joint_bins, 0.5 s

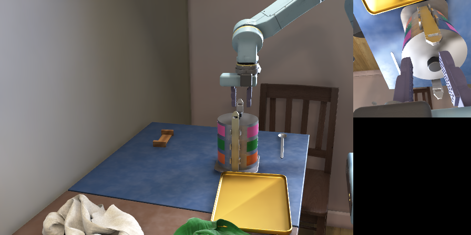R joints 23 20 43 109 -33 67 -88, 488 84 231, 0 1 -100, 100 10 0, 32. Torso joints 465. Camera 290 1201 566, 34 -89 -32, -94 -34 -4

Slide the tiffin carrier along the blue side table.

119 136 125 122 121 128 137 114 128
